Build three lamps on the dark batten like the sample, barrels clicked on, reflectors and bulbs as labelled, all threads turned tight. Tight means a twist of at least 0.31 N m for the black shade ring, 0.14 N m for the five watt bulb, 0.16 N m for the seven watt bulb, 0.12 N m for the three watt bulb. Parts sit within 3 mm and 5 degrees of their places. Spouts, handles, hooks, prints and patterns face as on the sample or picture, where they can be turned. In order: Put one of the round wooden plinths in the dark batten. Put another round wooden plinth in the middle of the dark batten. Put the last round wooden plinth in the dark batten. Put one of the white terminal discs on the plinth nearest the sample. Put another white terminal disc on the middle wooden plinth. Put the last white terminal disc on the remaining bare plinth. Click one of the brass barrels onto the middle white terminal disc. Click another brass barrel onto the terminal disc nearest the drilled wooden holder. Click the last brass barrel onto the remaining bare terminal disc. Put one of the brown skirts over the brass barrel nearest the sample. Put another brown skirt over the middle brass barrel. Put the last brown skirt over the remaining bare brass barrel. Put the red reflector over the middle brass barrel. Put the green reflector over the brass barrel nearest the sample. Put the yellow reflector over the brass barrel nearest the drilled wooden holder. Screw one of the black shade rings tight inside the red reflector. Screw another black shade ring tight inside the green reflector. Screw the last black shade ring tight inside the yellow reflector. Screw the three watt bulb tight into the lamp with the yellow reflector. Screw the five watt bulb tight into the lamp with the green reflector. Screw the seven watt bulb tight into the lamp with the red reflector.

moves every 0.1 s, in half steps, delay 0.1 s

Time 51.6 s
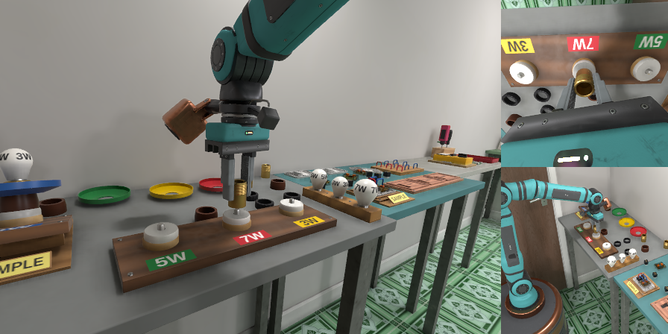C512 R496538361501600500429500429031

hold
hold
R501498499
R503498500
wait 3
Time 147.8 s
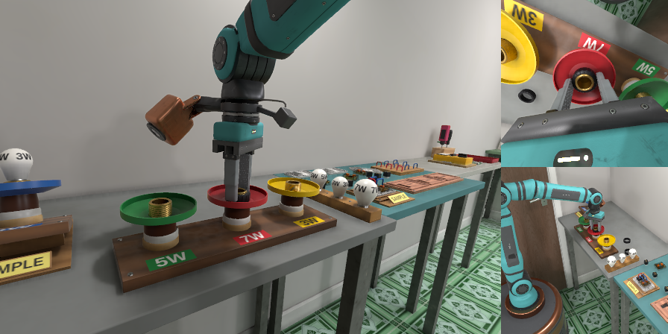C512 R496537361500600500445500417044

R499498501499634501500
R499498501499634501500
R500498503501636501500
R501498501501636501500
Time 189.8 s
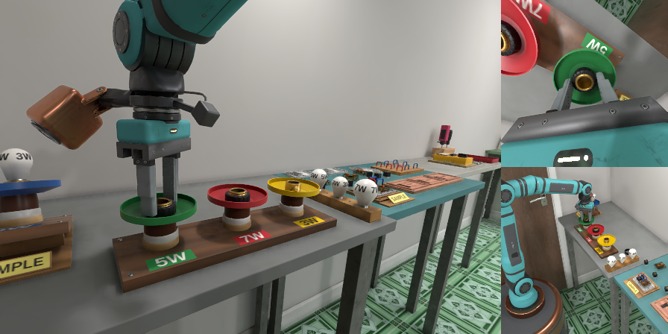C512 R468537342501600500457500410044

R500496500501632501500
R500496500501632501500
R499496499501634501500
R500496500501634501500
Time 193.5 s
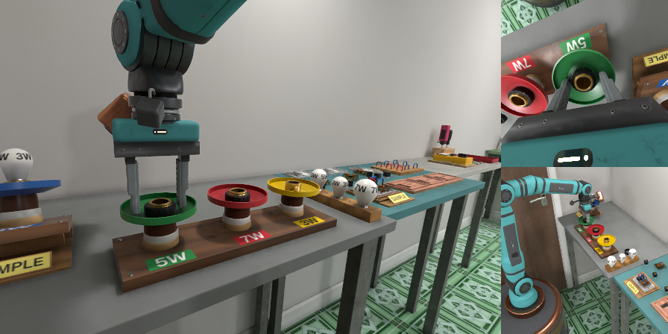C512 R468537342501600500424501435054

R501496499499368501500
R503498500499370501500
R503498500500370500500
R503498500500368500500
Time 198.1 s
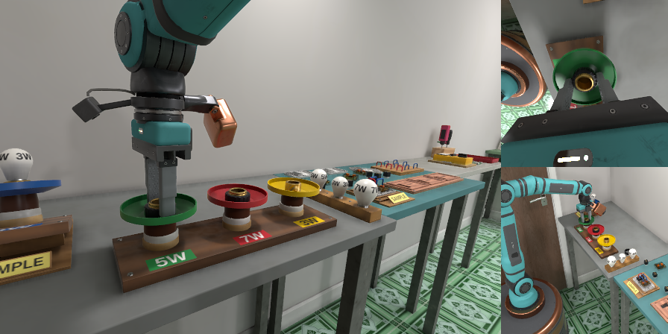C512 R468538342500600500451500587044

R500498500500566500500
R501498499500556500500
R501498499500546500500
R501498499500530500500
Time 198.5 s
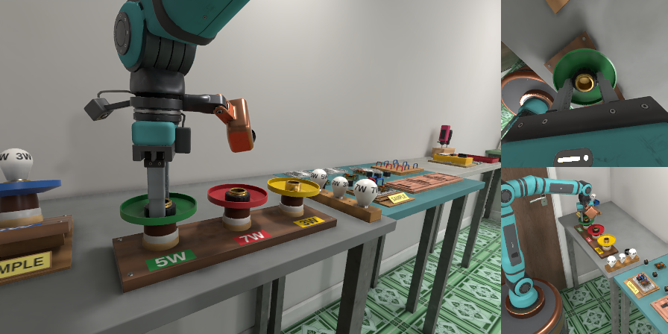C512 R468538342500600500486500599044

hold
hold
R504498499500508500504
hold
hold
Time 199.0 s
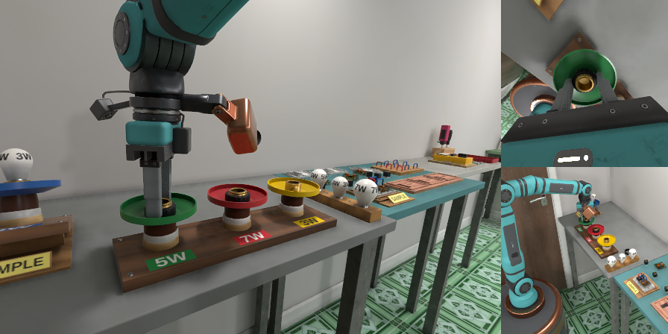C512 R468538342500600500493500600043

hold
hold
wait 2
R503498500500504500515
hold
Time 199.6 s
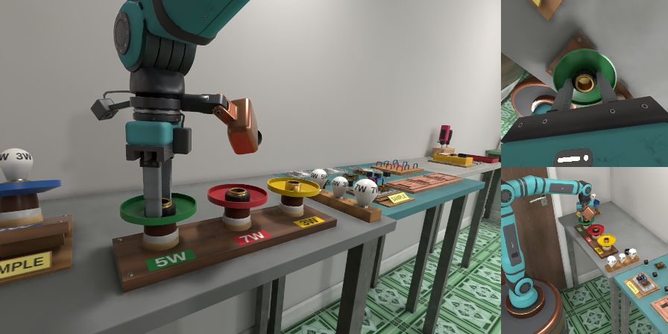C512 R468538342500600500494500600054

R501496499
hold
hold
R501498499
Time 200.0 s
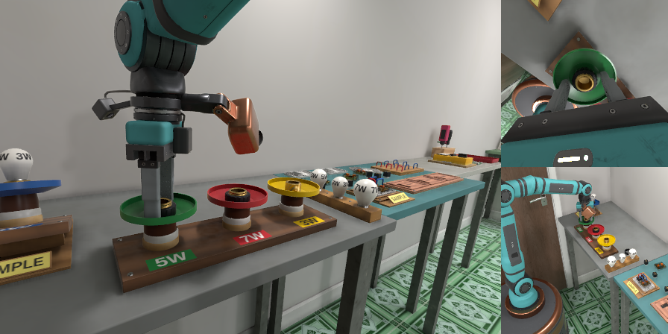C512 R468538342500600500496500600058

R501490499
R501474499
R506452503500486500500
R514430512500460500500
R528426528499434499500
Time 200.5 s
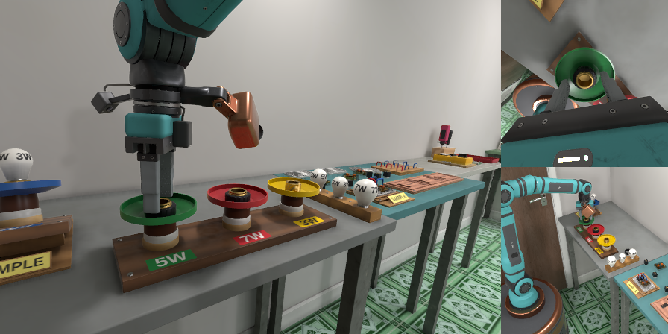C512 R468533342500600500491500600058

R550442552500418500500
R570470571500408500500
R584494586500404500500
R589506589500400500500
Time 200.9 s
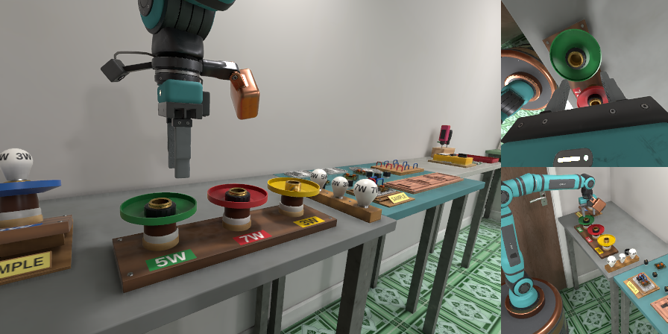C512 R475524350500600500451500587058

R592510592501398499500
R592512592503398500500
R590512594503398500500
R590512594500398500500
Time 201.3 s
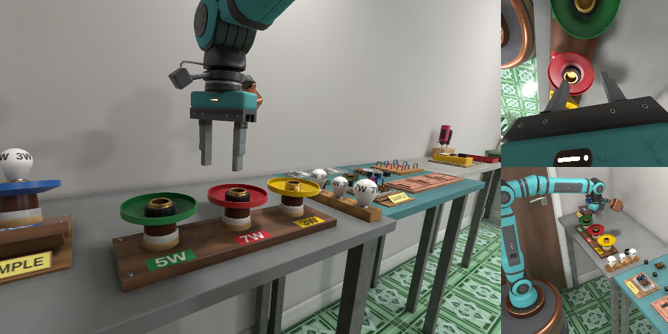C512 R492526368500600499407500536058

R590510594500398500500
R590512594500398500500
R590512594503396500500
R589512592503396500500
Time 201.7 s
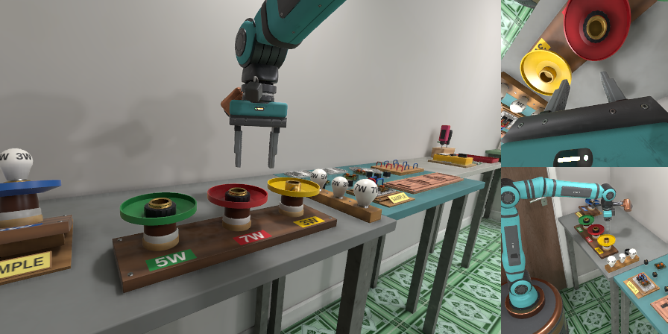C512 R508528385500600499403500474058

R590512591501396499500
R589512589500398500500
R586518589500400500500
R574532576500404500500
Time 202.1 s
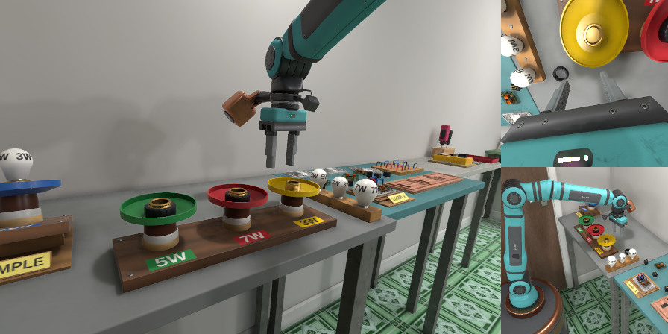C512 R523531401500600500437500422058

R554556556500410500500
R532572533501422499500
R515570513501440499500
R506550503501462499500
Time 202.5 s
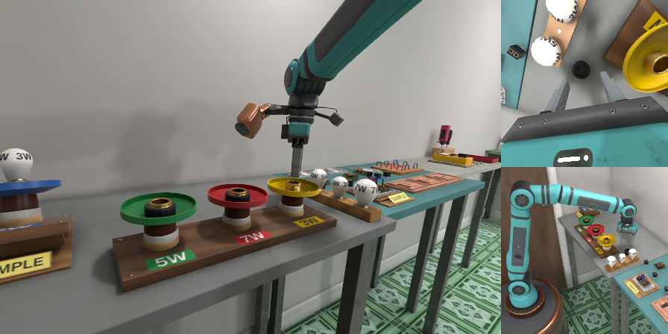C512 R533541411500600500485500401058

R500524497500482500500
R500508497500494500500
hold
hold
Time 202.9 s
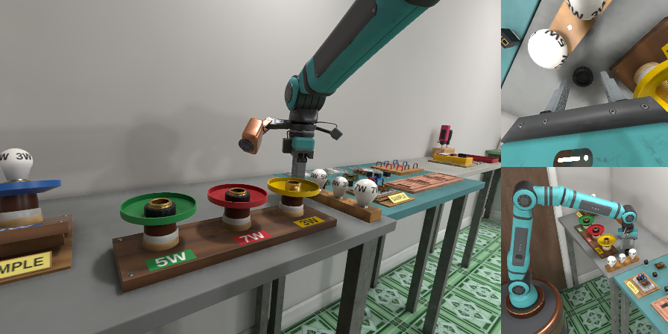C512 R533546411500600500497500400058

R499496499
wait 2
R497496497
hold
R497496497
hold
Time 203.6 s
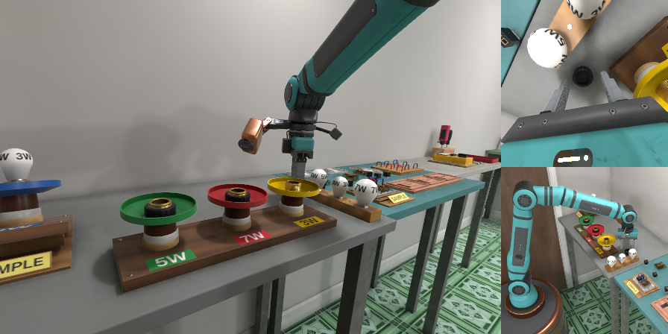C512 R533546411500600500497500400058

hold
R496508501500498500500
R491520505500496500500
R490532507
R490534507500496500500
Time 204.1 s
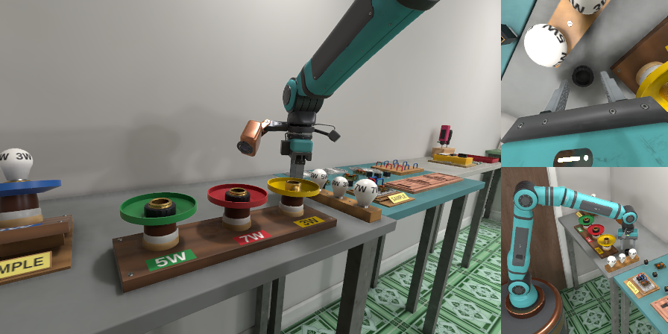C512 R532549412500600500499500400058

R494528503
R497522500
hold
R500504497500500500479
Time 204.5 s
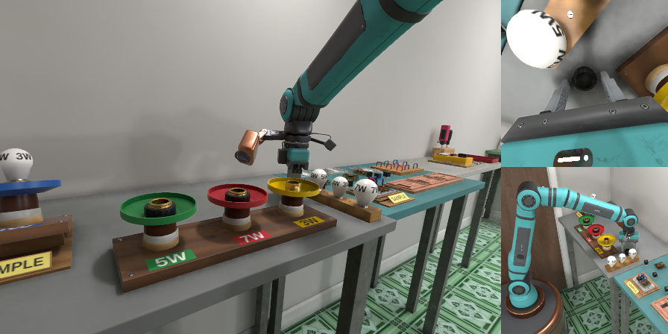C512 R531554413500600500500500400058

hold
hold
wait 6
R499494499
R499490499
